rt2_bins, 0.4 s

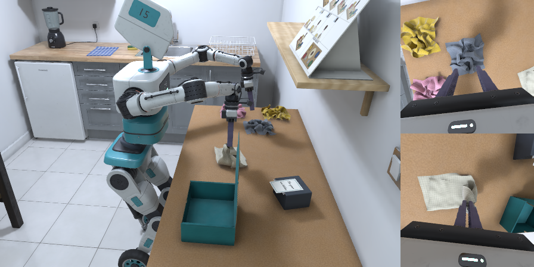R 476 -107 912, 2 -26 -97, 8 -96 26, 7. L 579 297 942, 20 1 -98, 3 -100 0, 56. Base. Camera 515 -1454 1673, -12 88 -47, 99 14 0

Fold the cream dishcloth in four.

0 124 169 120 115 126 134 245 128 128 128 128 128 128 143 128 128 128
